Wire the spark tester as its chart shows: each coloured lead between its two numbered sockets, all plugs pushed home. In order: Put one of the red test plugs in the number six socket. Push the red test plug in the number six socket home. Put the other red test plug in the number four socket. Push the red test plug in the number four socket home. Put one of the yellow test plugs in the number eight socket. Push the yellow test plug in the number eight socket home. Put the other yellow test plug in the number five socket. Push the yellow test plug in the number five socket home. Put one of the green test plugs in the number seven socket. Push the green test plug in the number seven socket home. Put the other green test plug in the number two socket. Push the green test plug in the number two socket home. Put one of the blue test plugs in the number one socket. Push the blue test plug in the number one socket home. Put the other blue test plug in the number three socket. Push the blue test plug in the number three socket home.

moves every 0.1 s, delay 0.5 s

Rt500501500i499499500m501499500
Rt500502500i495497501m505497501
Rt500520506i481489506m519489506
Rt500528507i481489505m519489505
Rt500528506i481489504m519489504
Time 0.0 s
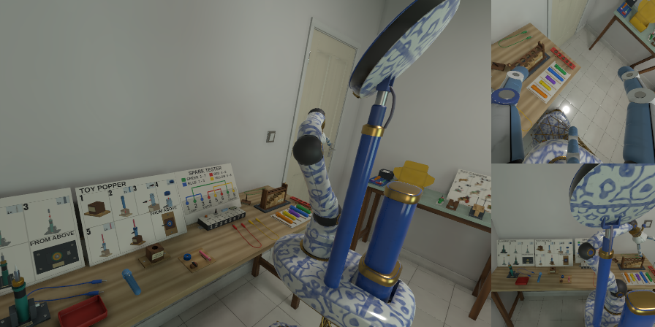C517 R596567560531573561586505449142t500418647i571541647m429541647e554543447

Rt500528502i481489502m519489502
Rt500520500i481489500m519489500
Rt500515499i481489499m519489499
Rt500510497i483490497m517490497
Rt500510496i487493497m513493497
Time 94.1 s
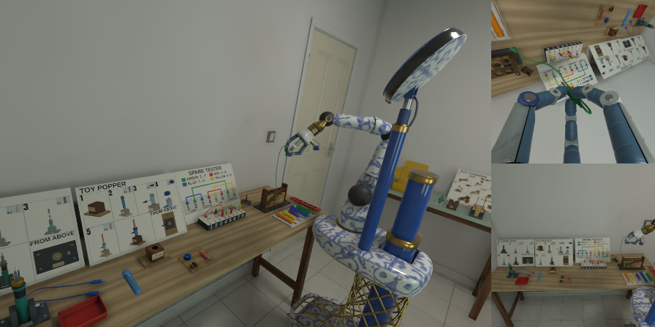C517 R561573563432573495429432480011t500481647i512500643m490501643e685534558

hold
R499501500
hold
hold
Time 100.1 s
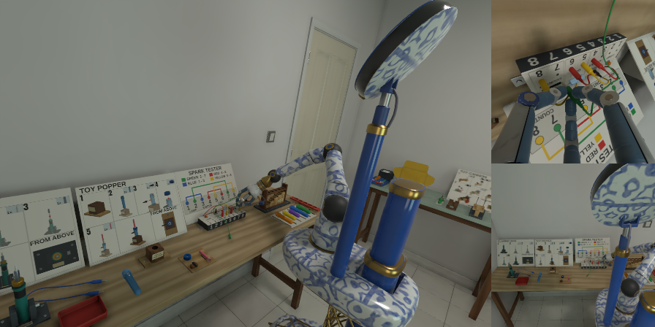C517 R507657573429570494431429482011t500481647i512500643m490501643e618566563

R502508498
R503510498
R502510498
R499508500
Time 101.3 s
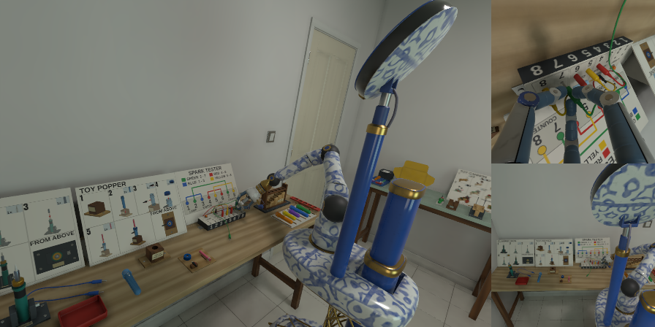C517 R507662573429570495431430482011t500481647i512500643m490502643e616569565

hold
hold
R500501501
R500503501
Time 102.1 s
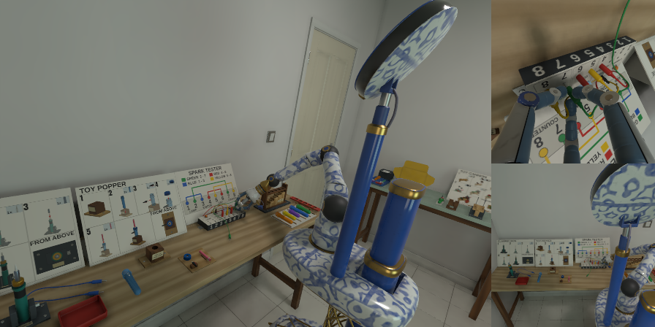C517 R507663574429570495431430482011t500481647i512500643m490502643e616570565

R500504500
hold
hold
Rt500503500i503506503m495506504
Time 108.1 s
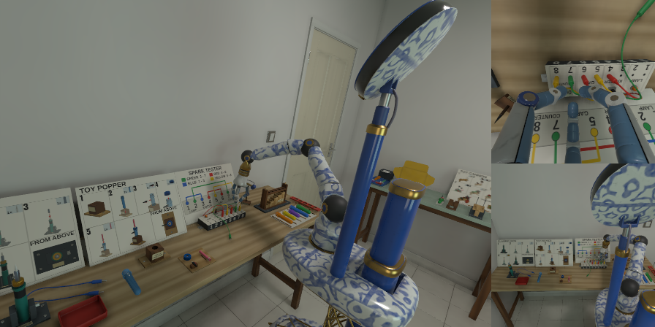C517 R506647573490599497404489475022t500481646i517510647m483509647e589561557

R509488491
R503496497
hold
hold
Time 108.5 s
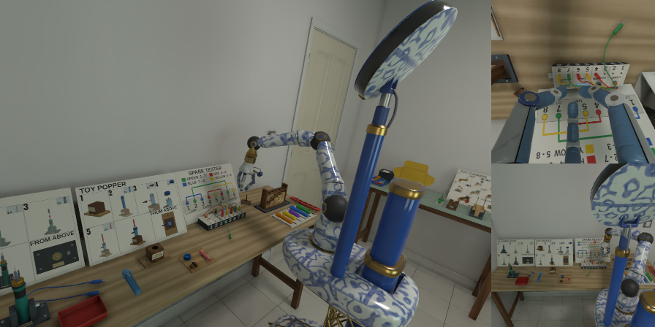C517 R513627566489599498404489475022t500481646i517510647m483509647e598549549

hold
R501497500501501500500
R501491502501502501500
R503482504502504503500
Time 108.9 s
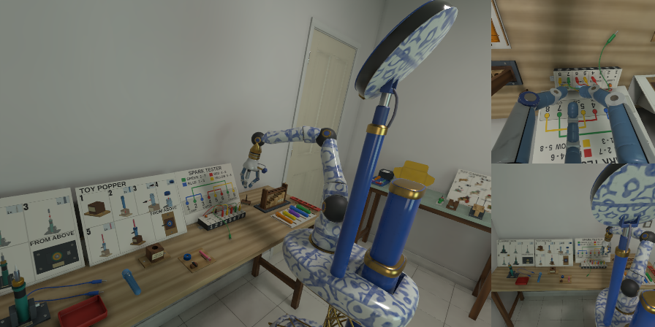C517 R516624563490599497404489475022t500481646i517510647m483509647e600546546

R504473507503506504500
R505464506504507506500
R507458506505508506500e518485479
R509452505507510507500e518483473
R509448502508512507500e516481466
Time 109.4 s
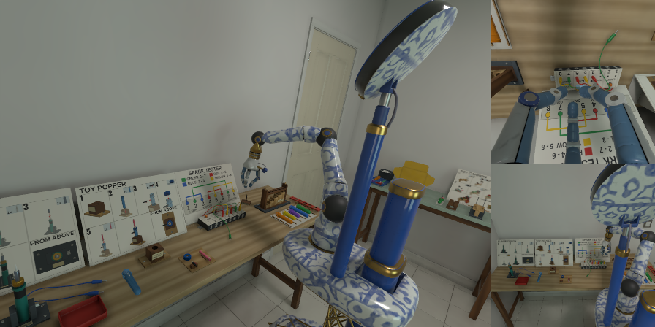C517 R516623564489599498404489476022t500481646i517510647m483509647e601545545

R508447497509512506500
R507449492509512505500
R504454487509513504500e499482451
R499461483509513502500e490484447
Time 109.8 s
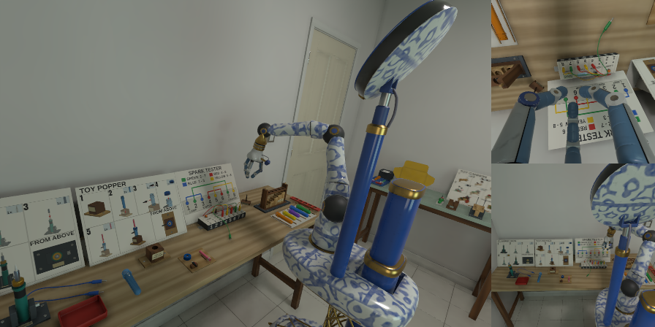C517 R518609567482598505403483485022t500481646i517510647m483509647e607540538

R492473480509512500500e480488448
R487488478507513498500e470493452
R483503475501516497500
R480518472495519497500e456502468
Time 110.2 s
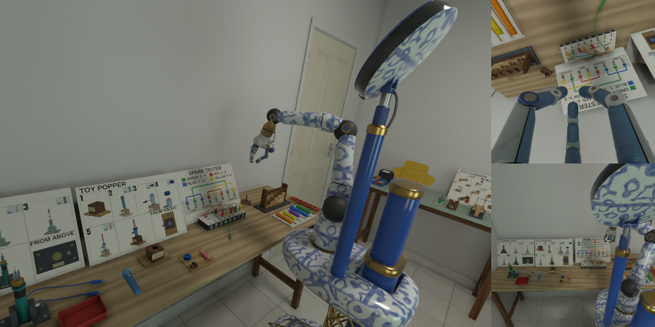C517 R521584566474594523404473501022t500481646i517510647m483509647e612530516

R478530472490521496500e453506479
R478543476487523494500e449511491
R478553480484524493500e448515502
R481560483482524493500e450518512
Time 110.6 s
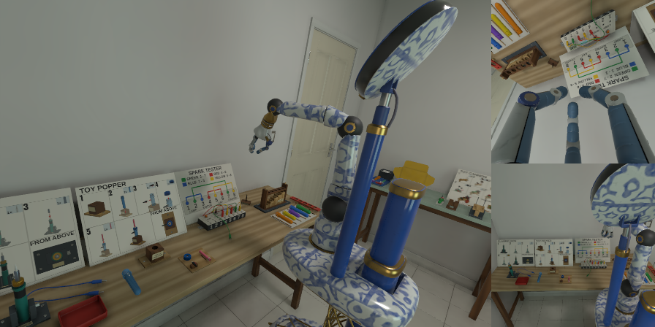C517 R518575558480590538405473516022t500481646i517510647m483509647e601527497

R486563486480524492500e454521521
R490563488478525492500e458523530
R492560489477525492500e465525537
R495554490476524493500e472525541
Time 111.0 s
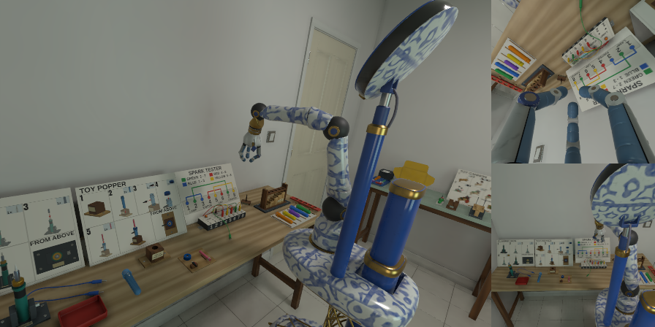C517 R511586547495595531412482544022t500481646i517510647m483509647e586529491

R497546491476523493500e480526543
R498537492476522494500e486525544
R498529493477520495500e493524542
R498521495479518496500e497521539
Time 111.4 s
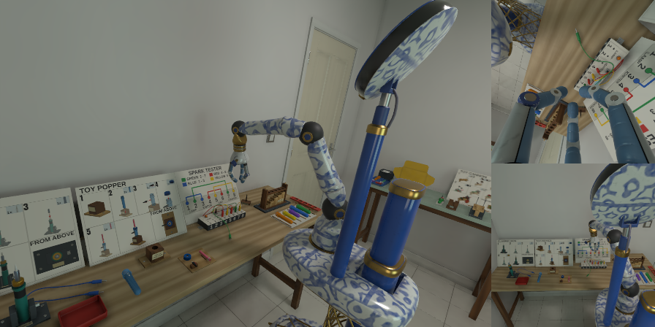C517 R504615539516599497437512577022t500481646i517510647m483509647e562540503

R498515497481516497500e501520535
R497510498483514498500e503517530
R498506499486511498500e504514524
R498503500490508499500e504510519
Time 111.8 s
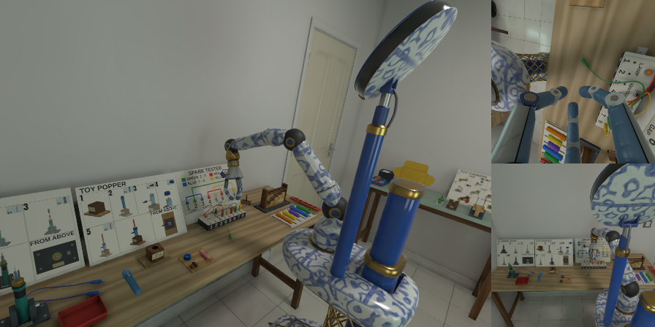C517 R503632534520591464463541583022t500481646i517510647m483509647e556549516

R499501501493506499500
hold
R500500500
hold
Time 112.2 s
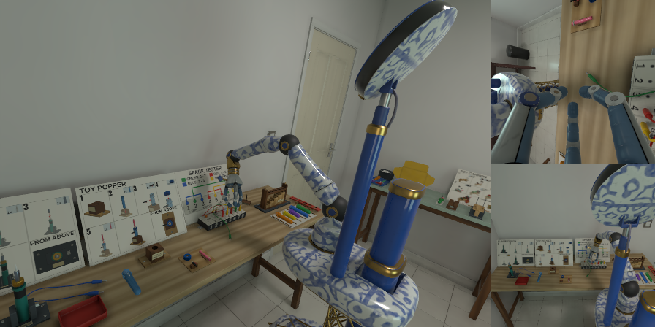C517 R501639532512574434487567573022t500481646i517510647m483509647e555559533

hold
R500512503
R500526505
R500542506499500501500
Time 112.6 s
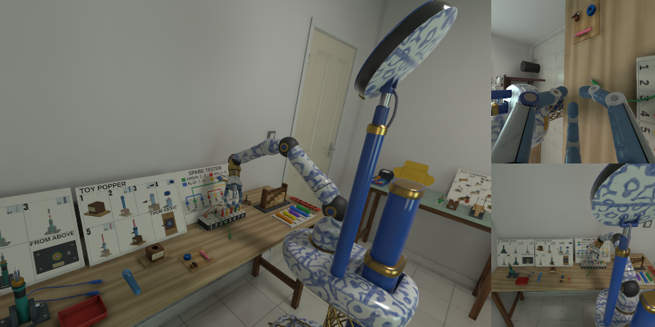C517 R501639532508568427493573568022t500481646i517510647m483509647e556561536

R500551504
R500547498
R501533493
R501517493
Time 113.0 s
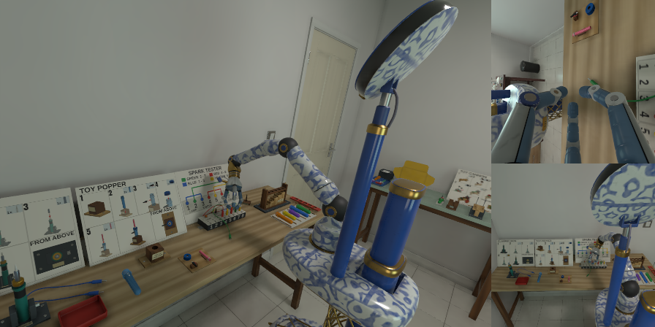C517 R501643532508568427493573568022t500481646i517510647m483509647e556562537

hold
hold
hold
R501503496
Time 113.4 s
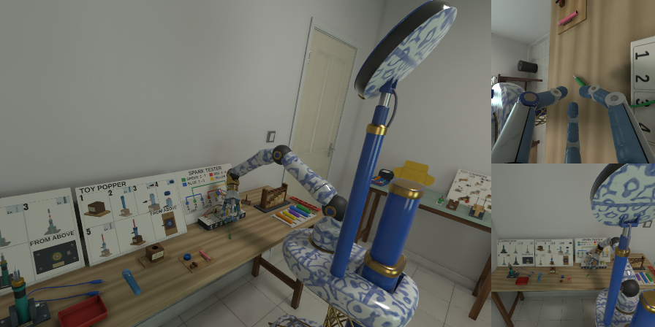C517 R501661533508567426492574567022t500481646i517510647m483509647e551572541

R501508491
R501513485501499500500
R501517483
R501519486
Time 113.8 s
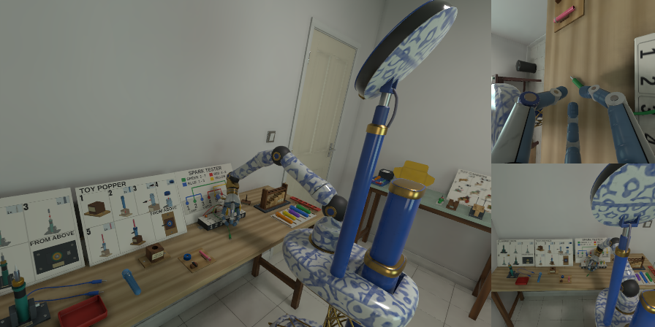C517 R501664532508568427492574567022t500481646i517510647m483509647e551573542

R501518491
R501514495
R500510498
R500505499
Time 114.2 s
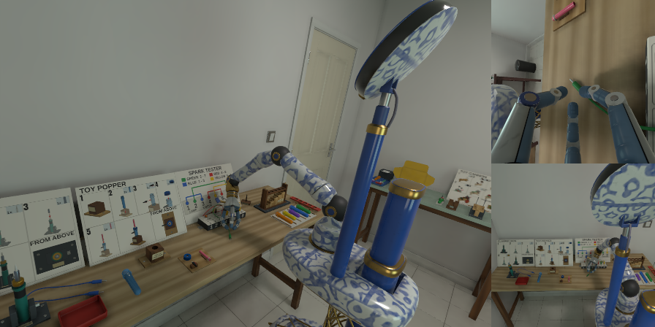C517 R501669526508568427492573568022t500481646i517510647m483509647e549574540

Rm500503501
R501503498500500499500i501504501m500505501
Ri501505502m500505502
Rm500506502
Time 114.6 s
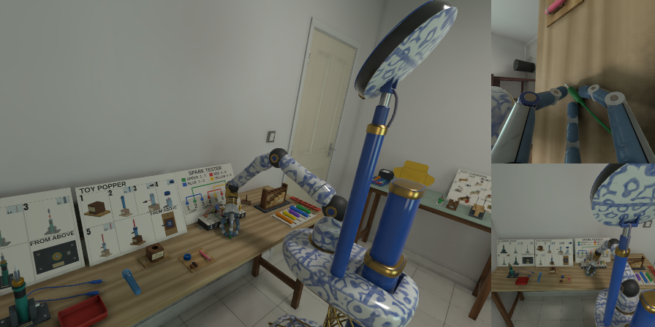C517 R501675524508568427492573568020t500481646i516508646m483508646e548576540

R500503499i491498500m509498500
Ri483495491m517494491
Ri485496491m515495491
Ri489500494m511499494
Ri490501496m510501496
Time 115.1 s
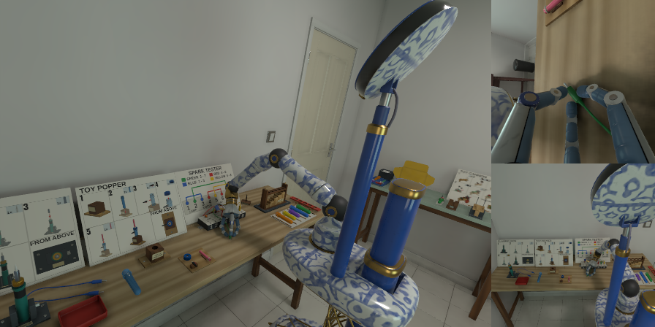C517 R502675524508569428492573568019t500481646i516506646m484506646e548576540

Rm510502496
hold
hold
hold
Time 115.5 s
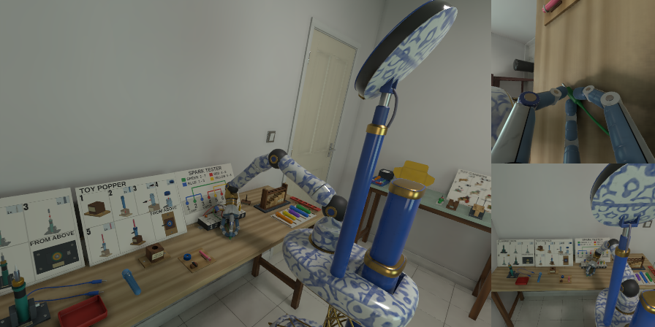C517 R502676524509568428492573568011t500481646i511503643m489502643e547577540

hold
R500496500
R500493500
R500490500
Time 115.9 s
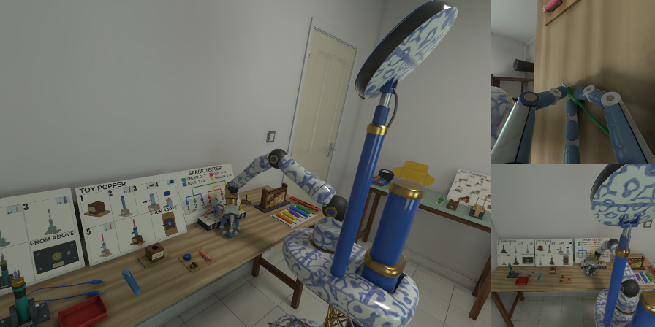C517 R502676524509568428492573568012t500481646i511503644m489503644e547577540

R500490500
R500493500
hold
hold
hold
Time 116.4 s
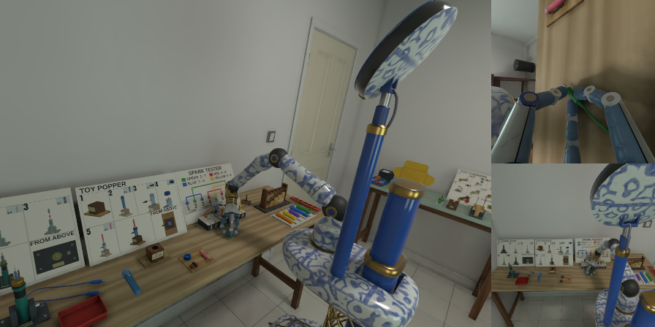C517 R502674524509568428492573568012t500481646i511504644m489504644e548575540

Ri484494490m515493490
hold
Rm515495491
Ri486498492m515498492
Ri486499493m515499493
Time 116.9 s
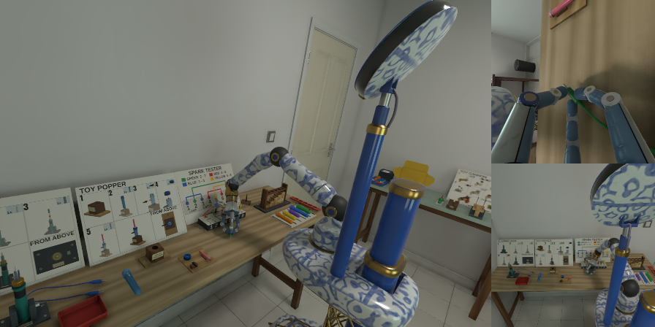C517 R501672524509568428492573568012t500481646i511504644m489504644e548574540

hold
hold
hold
hold
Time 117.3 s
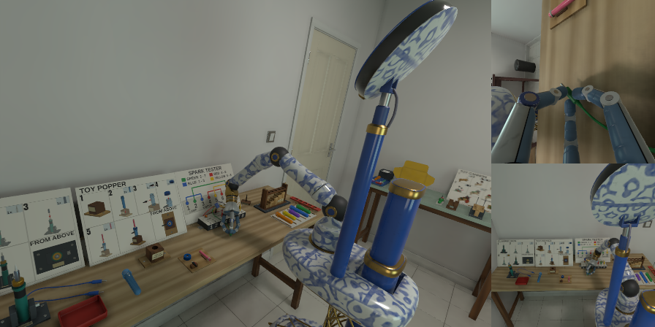C517 R501672524509568428492573568011t500481646i510501642m489501642e548574540

R500487500
R500473501502500501500
R501460507510498502500
R501455514519495502500
R500459520525493503500
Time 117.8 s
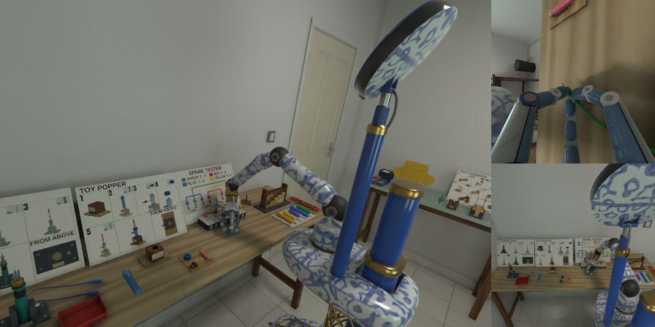C517 R501672524509568428492573568011t500481646i510501643m489501643e548574540

R500466522528493504500
R500470523530493505500
R501471522531492506500
R501472522531492507500
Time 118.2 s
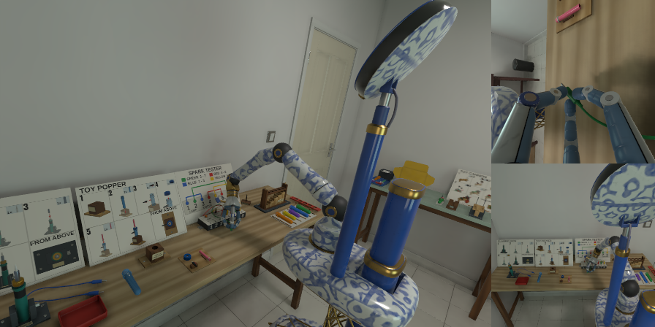C517 R502663525508573432491569572011t500481646i510501643m489501643e551566536

R501472522531492508500
R500473522530492509500
R501473522530493509500
R501473523530493510500
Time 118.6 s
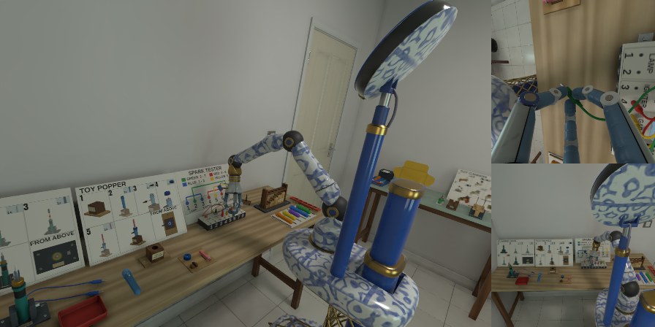C517 R502648535508593465480536591011t500481646i510501643m489501643e558549522

R502474523530493511500
R501474523530492512500
R498476522529493513500
R486485520527493512500
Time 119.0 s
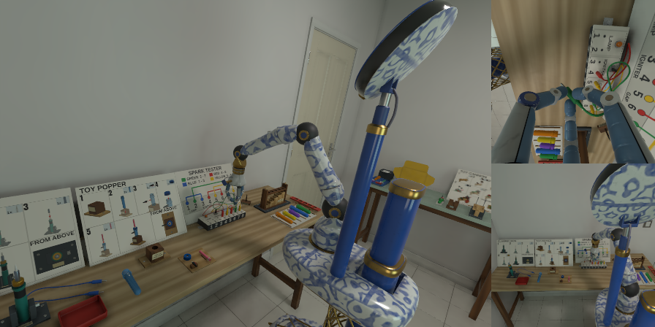C517 R502636547496599512467487594011t500481646i510501643m489501643e571536506

R470497517523494511500
R455512511515496507500
R448523503
R449531493502499501500e450530496
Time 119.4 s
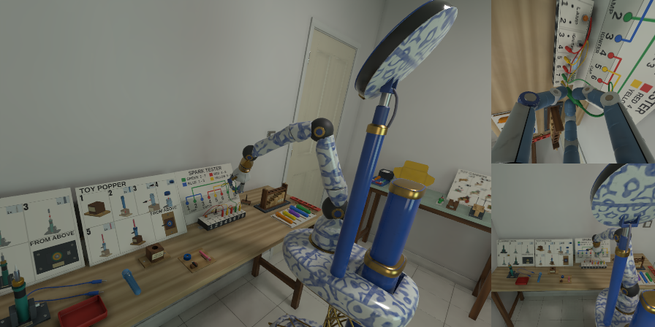C517 R502625558478584549464446576011t500481646i510501643m489501643e580531497

R457534482501499501500e459529493
R477533465
R497532453
R508537455
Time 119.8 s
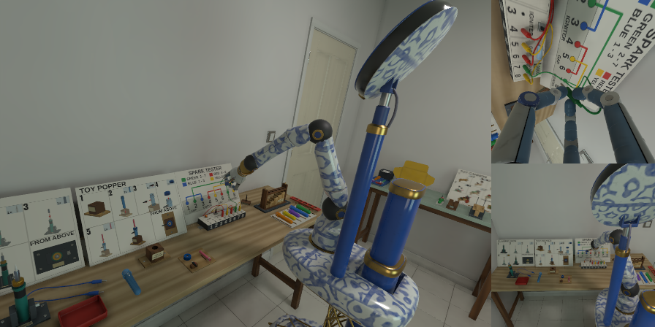C517 R491624564465566567468425557011t500481646i510501643m489501643e571534492

R509544466
R506543481
R503534493
R502519500
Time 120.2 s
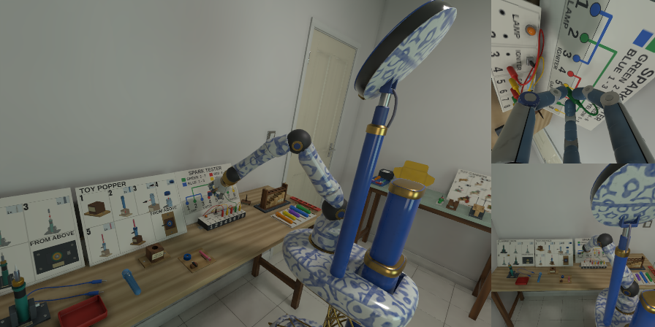C517 R475638554464564568469423556011t500481646i510501643m489501643e554546485

hold
hold
hold
hold
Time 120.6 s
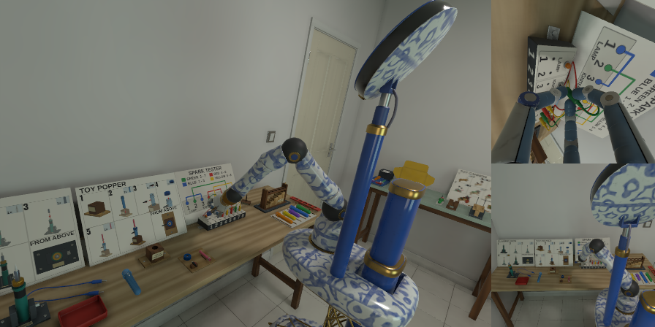C517 R477653543463563568469423555011t500481646i510501643m489501643e549552477

R499503499
R498506498
R498506501
R499503504
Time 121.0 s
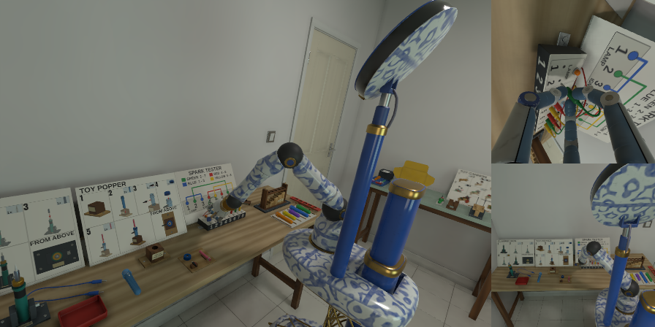C517 R478658543463563568469423555011t500481646i510501643m489501643e546555475

R500502505
R501502505
R501502504
R500502504
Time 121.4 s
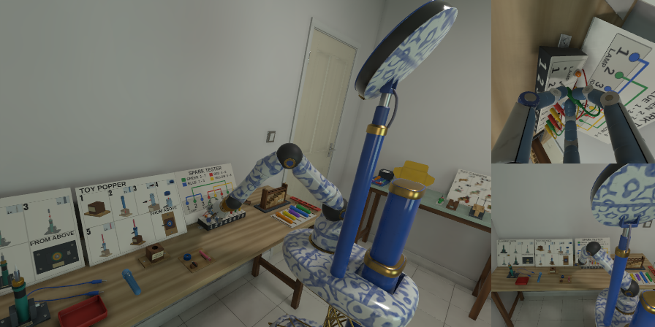C517 R477659542463564568469423555011t500481646i510501643m489501643e545556475

R500503502
R499502500
R499501499
hold
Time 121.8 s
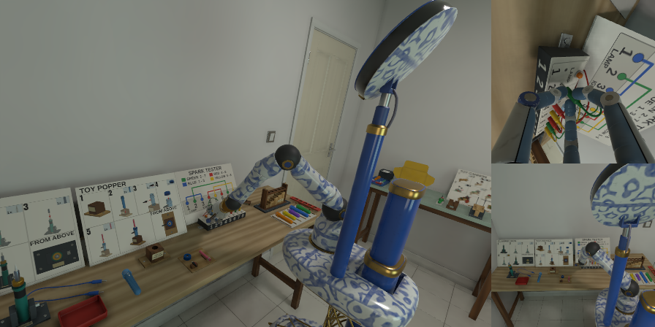C517 R477660544463563568469423555011t500481646i510501643m489501643e544558475

hold
hold
R501501501
R501502501
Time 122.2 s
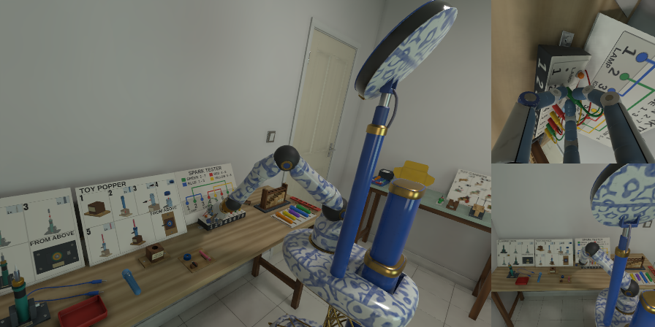C517 R477661545463563568469423555010t500481646i510501643m489501643e543559475

R500503500
R500504500
R500505500
R500505501
hold
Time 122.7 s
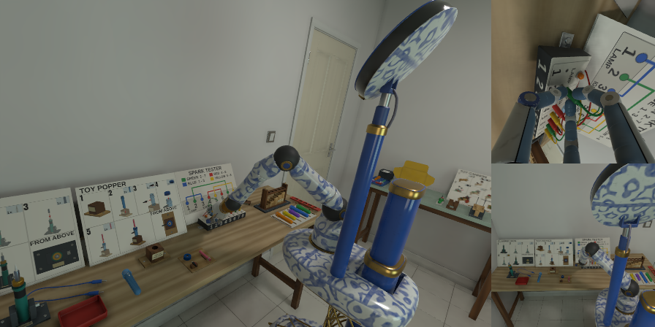C517 R477662545463563568469423555010t500481646i510501643m489501643e543559475

hold
hold
Rt500502500i502505503m498505503
Rt500507497i496502500m504502500
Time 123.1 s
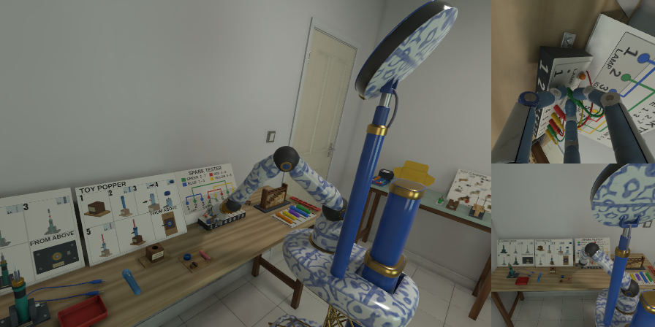C517 R477663545463563568469423555011t500481646i511502643m489502643e543560475

Rt500511495i490498496m510498496
Rt500500501i503504502m498504502
R499500502498500498500i504505503m497505503
R498499503494500496500t500494504i504506503m496506503
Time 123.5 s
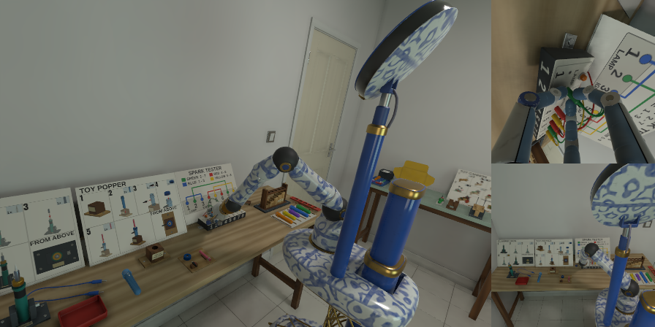C517 R477663545463563568469423555011t500481646i511502643m489502643e542560475

R498497504488500494500t500497501i503504502
R498494504483500491500i501500500m499501500
R498491504480499490500t500498500i499499499m501499499
R498489503478499489500
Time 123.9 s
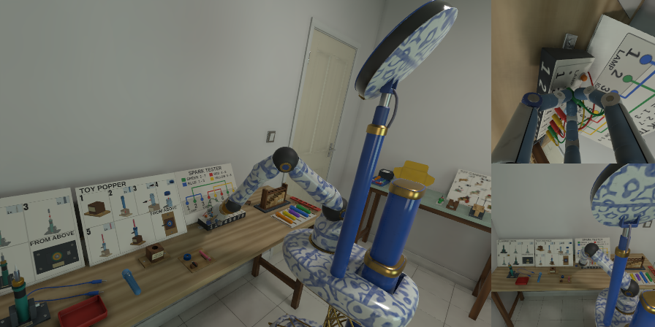C517 R477663544463564568468423555010t500487645i512505645m487505645e543560475

R498489502478499489500
R498490502477499489500t500501500
R499492502477499489500
R499492503477499488500
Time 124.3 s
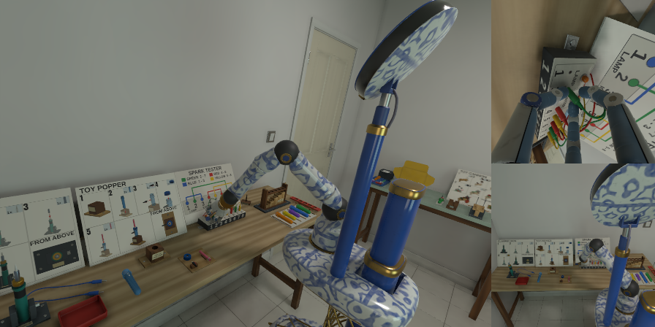C517 R477663545470576558463435566019t500483647i515510647m485510647e545554488

R499494502482499491500
R500497501490500496500
hold
hold
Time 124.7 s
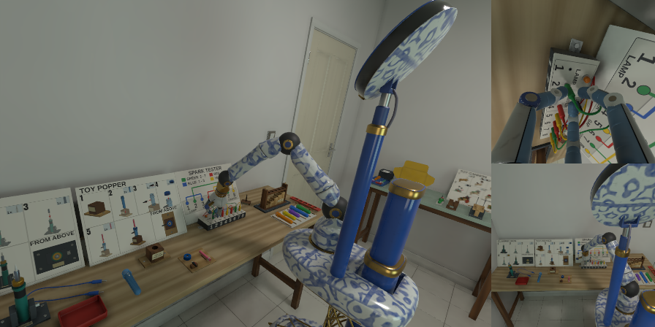C517 R477659545485595529453468582018t500483647i514509646m486509646e552553518

R500500500
Rt500505500i496497500m504497500
R501499501500499499500
Rt500505500m504497500
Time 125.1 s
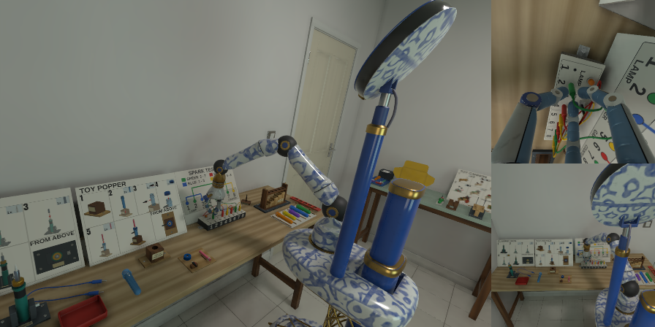C517 R477658545494599509450489586017t500483647i514509646m486509646e552558526

R501500501t500503499i497498499m503498499
Rt500510495i488493493m512493493
R500501500t500501499i499499499m502499499
R500502500t500506497i493496496m508496496
